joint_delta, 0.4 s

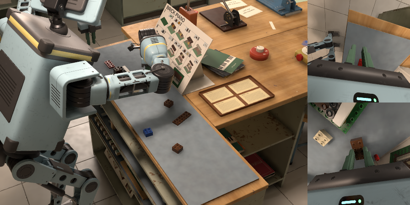R joints 110 15 -82 85 79 -95 -68, 534 -32 851, 1 -1 -100, 68 73 0, 25. L joints 123 70 -91 121 91 -91 -46, 429 333 895, 0 0 -100, 99 -13 0, 18. Torso joints 363. Base. Camera -414 -1357 1993, 46 62 -63, 80 -60 0

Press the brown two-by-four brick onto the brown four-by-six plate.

R529490537538532448651476 B500500500
